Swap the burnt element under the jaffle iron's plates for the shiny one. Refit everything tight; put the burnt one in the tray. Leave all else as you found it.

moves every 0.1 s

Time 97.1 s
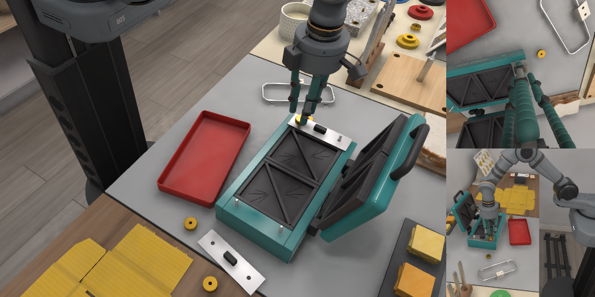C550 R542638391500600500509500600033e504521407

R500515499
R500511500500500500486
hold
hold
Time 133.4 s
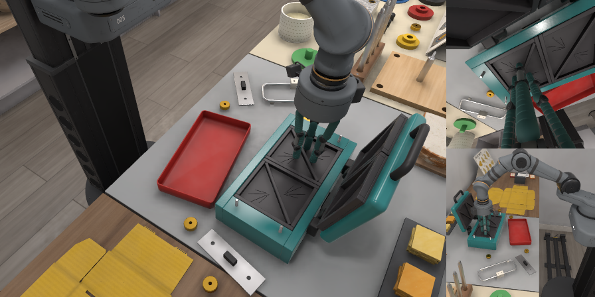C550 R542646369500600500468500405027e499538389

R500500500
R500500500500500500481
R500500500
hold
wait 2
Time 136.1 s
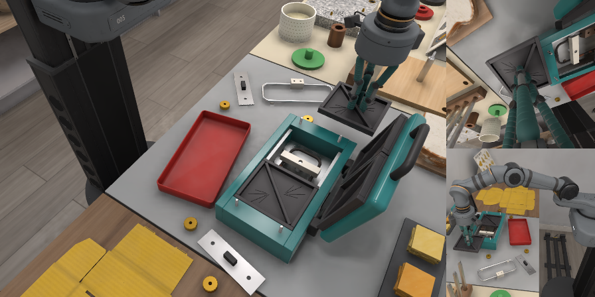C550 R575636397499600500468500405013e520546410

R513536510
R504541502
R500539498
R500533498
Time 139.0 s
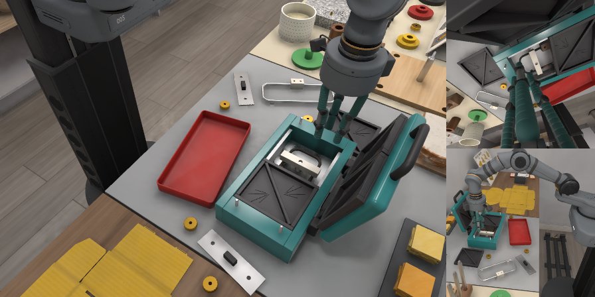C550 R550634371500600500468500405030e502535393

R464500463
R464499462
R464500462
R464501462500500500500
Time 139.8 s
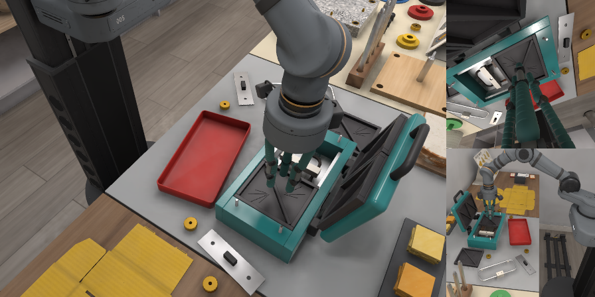C550 R525639345500600501468501405028e486534376

hold
hold
R500507500
R500515500500499500500
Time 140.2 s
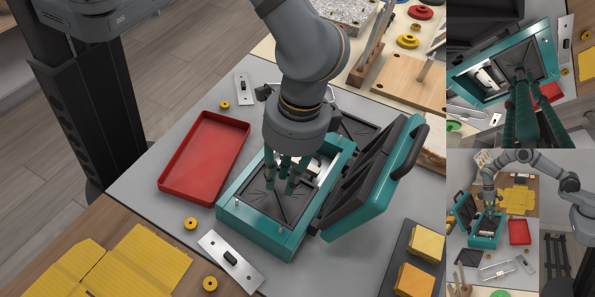C550 R524640345500600500468500405028e486535376

R500517500
R500514500
R500508500
hold
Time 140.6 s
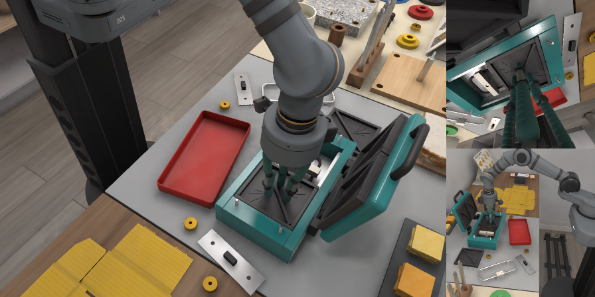C550 R524646345500600500469500405027e487538375

hold
R500499500499500500480
hold
R500500500500500500500
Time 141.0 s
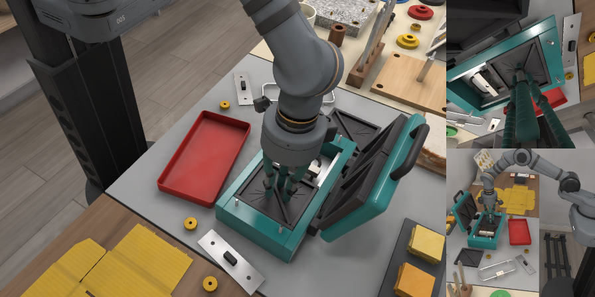C550 R524646345500600500469500405022e487538375

hold
hold
hold
hold
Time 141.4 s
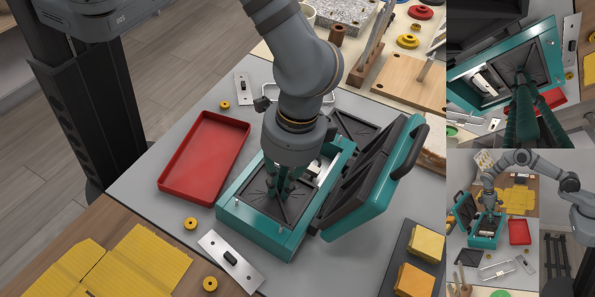C550 R524646345500600500469500405014e487538375

hold
hold
hold
R500492500
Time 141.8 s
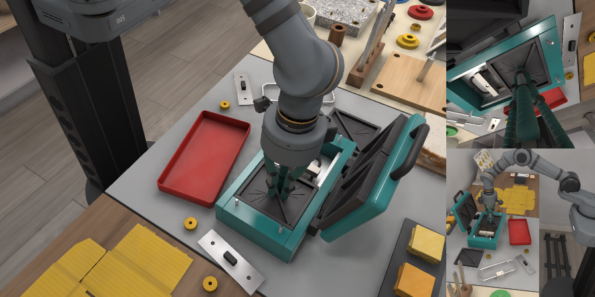C550 R524646345500600500469500405013e487538375

R500482501e493492503
R502471503
R506466507
R517475520
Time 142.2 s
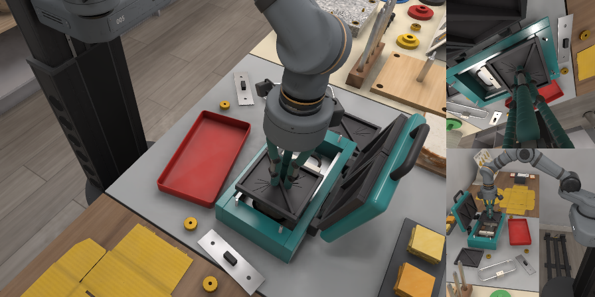C550 R525635346500600500469500405013e485532377

R527489534
R532497541
R532498541
R532499540
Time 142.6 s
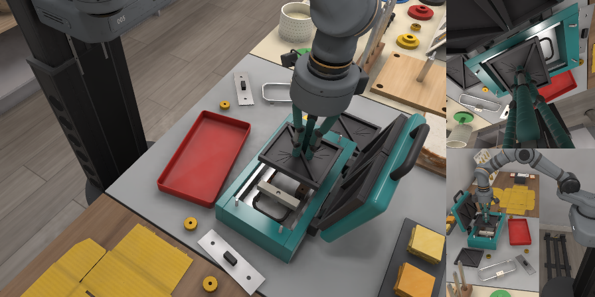C550 R538633362500600500469500405013e493531387

R532499539
R532500540
R533500540
R533499538
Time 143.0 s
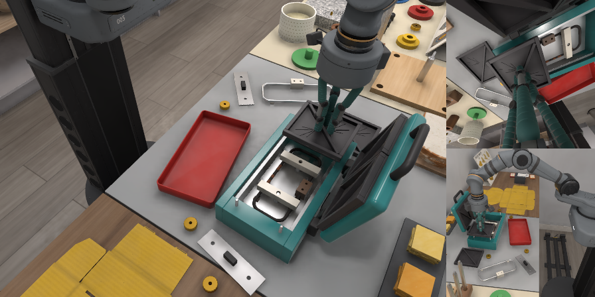C550 R553633379500600500469500405013e504533398

R535499537500501499500
R537500534
R538501531
R535509525
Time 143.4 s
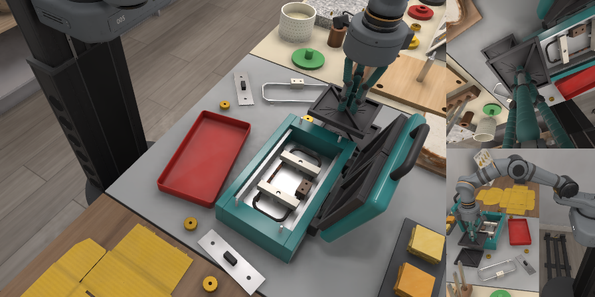C550 R569633393500600500468500405013e515541408

R529519518
R517530508
R506537501
R500535498
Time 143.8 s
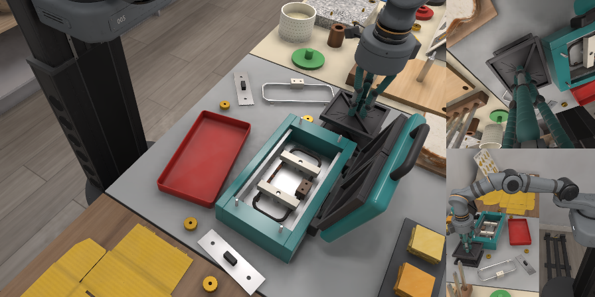C550 R577645398500600500468500405013e523554412

R499528499
R500519500e502516498
R500512500
hold
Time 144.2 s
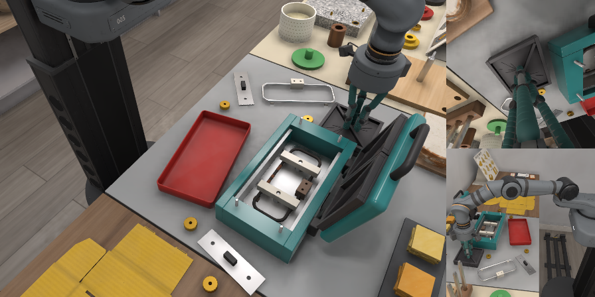C550 R577655398500600500468500405013e524560412

hold
R500500500
hold
R500500500500500500517
hold
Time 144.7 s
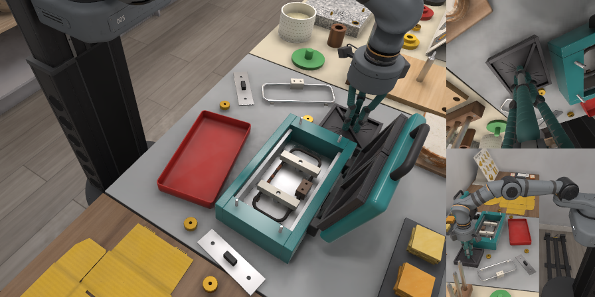C550 R577655398500600500468500405014e523560412

hold
hold
hold
hold
R500499500
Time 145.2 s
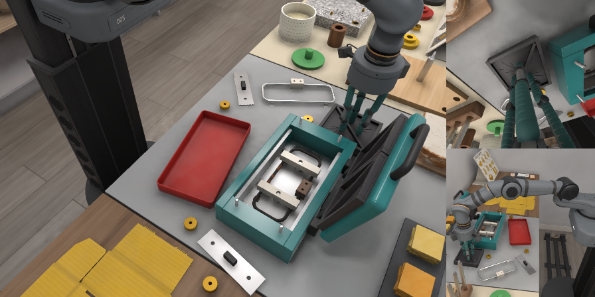C550 R577655398500600500468500405031e523560412

R500491500
R500480500500498500500
R500468500500495501500
R498460499500492501500
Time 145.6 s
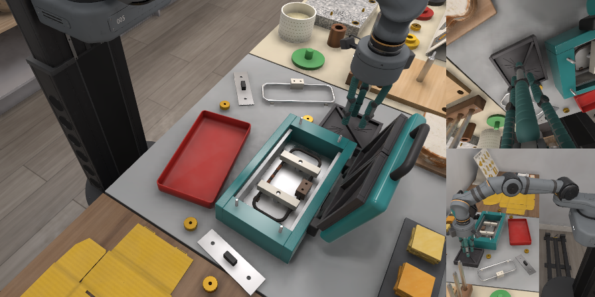C550 R577647398500600500471500404030e523555412

R491461491500489500500
R481469481500487500503
R471482470501488501500
R465495465501489501503
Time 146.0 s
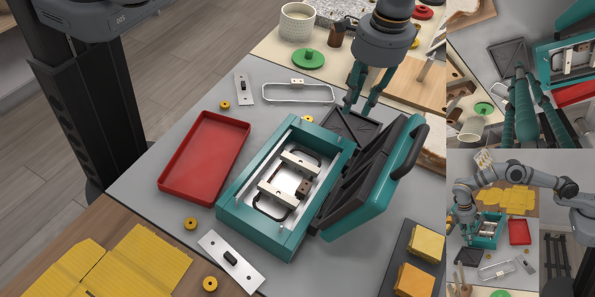C550 R570634391500600500488500401033e516542407

R463501462500489500500
R463500463500489500500
R463499463500489501500
R464500463500489501503
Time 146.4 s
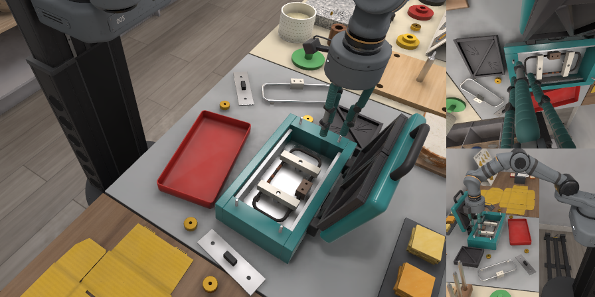C550 R553634375501600500505500400034e504535396

R463501463500489501500e473494475
R463500462500489500500
R463500462500489500500
R465501464500489501503
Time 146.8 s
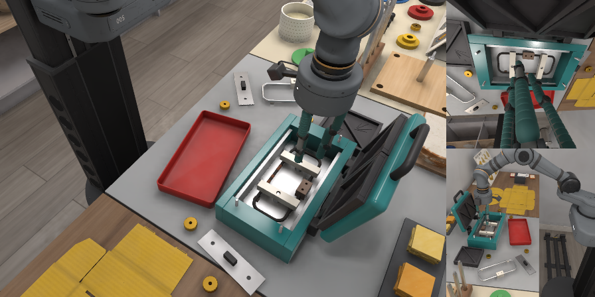C550 R537634359501600500522500403037e492532385

R469509468500488501500
R474518474500489500500
R485524485500491500500
R495525495500493500500
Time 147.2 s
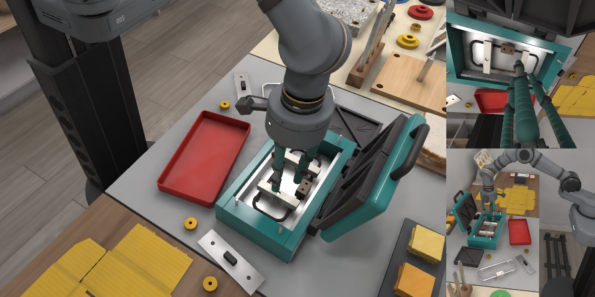C550 R526641348500600500538500407040e486535377

R501517501
hold
hold
hold
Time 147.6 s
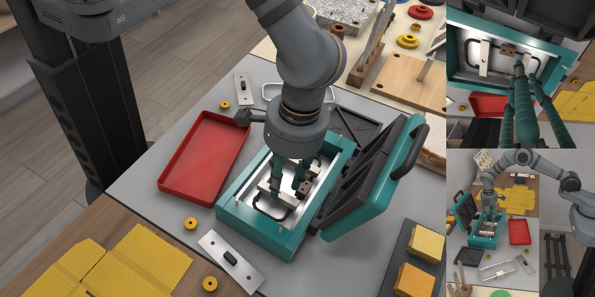C550 R526645348500600500541500409040e487537376

R500507500500499500500
R500514500
R500516500
R500514499
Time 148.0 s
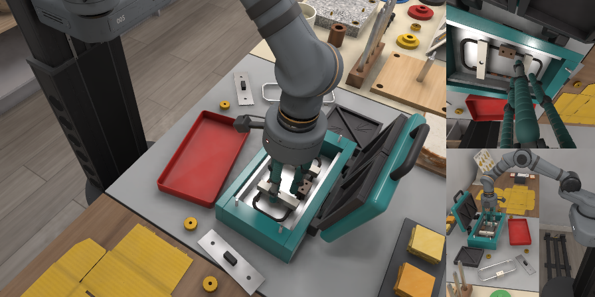C550 R526649348500600500542500409040e488540376

R500508500
hold
R500500500
R500500500500500500480
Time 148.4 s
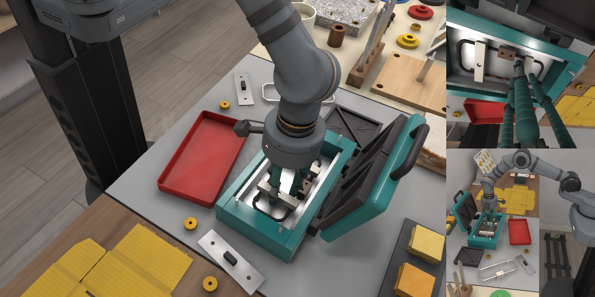C550 R526652348500600500541500409040e489541375

hold
hold
hold
hold
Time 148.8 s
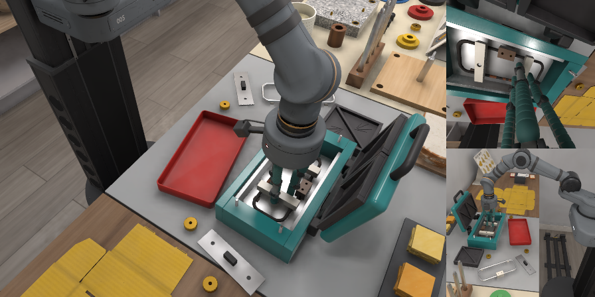C550 R526652348500600500541500409028e489541375

hold
hold
R500500500500500500490
hold
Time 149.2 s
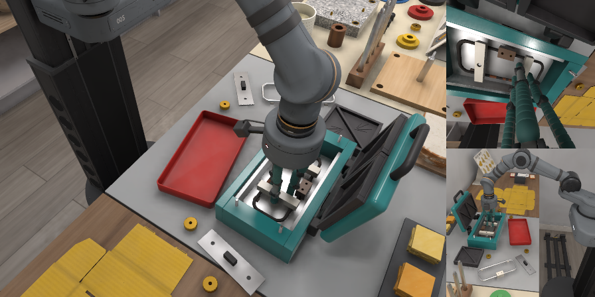C550 R526652348500600500541500409027e489541375

hold
hold
hold
R500499500500503500500
R500496500500506500500
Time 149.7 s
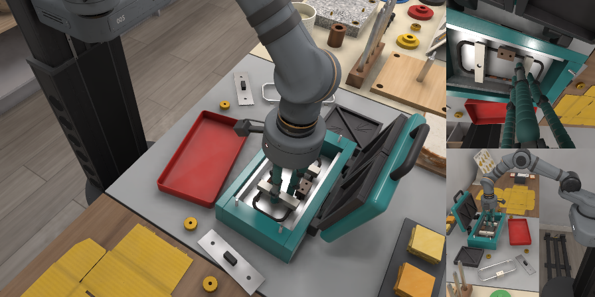C550 R526651348500600500539500408027e489541375

R500489500
R500481500
R500468501
R499459504
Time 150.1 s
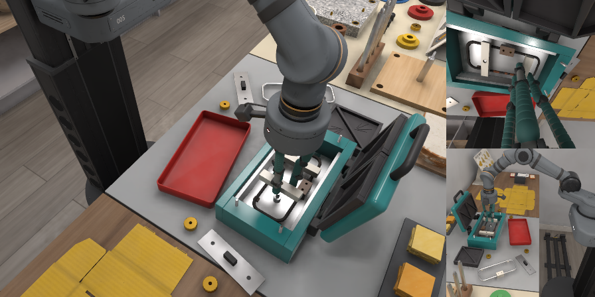C550 R526640348501600500537500407027e487536377

R499466520500500501500
R500480539
R500492551500499501500
R500498555
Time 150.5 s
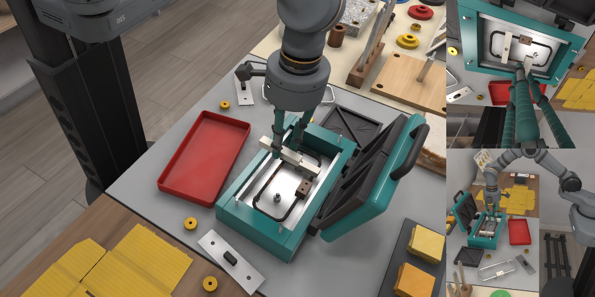C550 R526633365500600499537499407027e485525386

R499500556501499500500e499488528
R499500555e499490528
R499500555501499501500e501491529
R500500555501499501500
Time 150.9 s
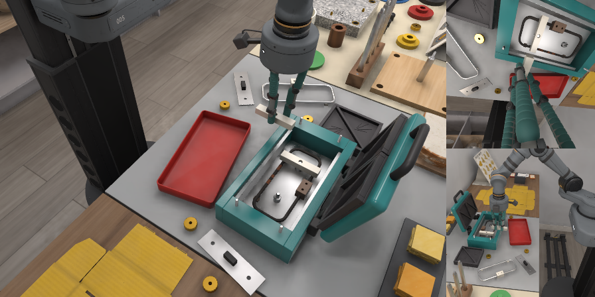C550 R526633389500600499538499408027e485519399

R500500555
R499502553501499500500
R499512543
R500525531501499500500
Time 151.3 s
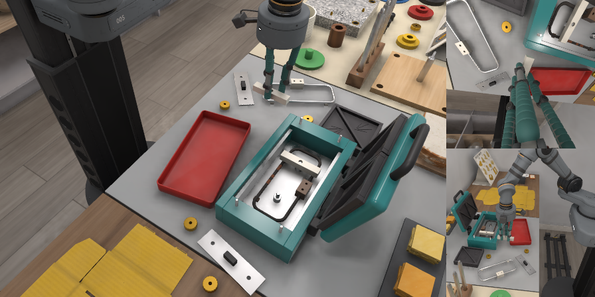C550 R527636410500600500540500408027e487518412

R500537516
R500542505
R500540500
R500533499
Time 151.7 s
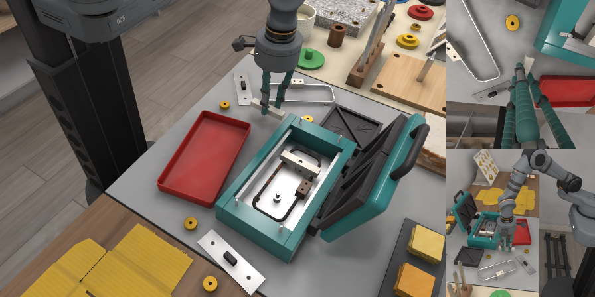C550 R527654413500600501540501408027e496528414

R500523499
R500514499
hold
R500501500
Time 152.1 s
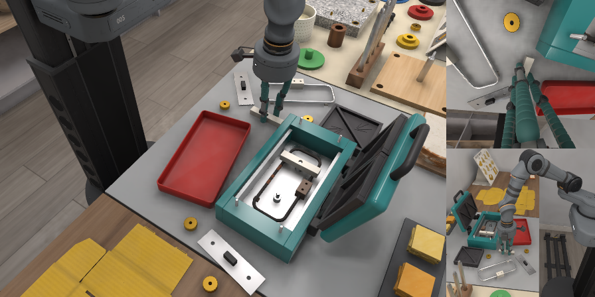C550 R527659413500600500540500408027e499533414

hold
hold
R500500500499500500516
hold
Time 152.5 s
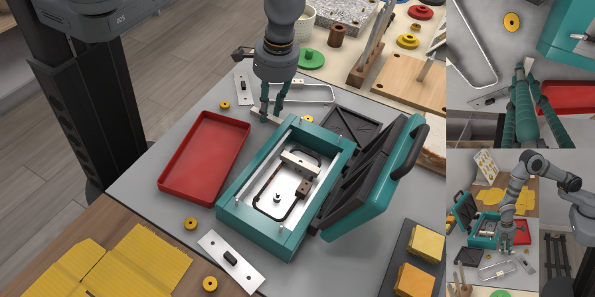C550 R527659413500600500540500408029e499533414

R500500500500500500500
hold
hold
hold
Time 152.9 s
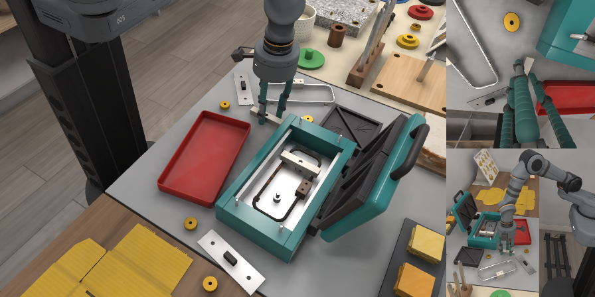C550 R527659413500600500540500408043e499533414

R500495500
R500486500
R500474500
R500462500
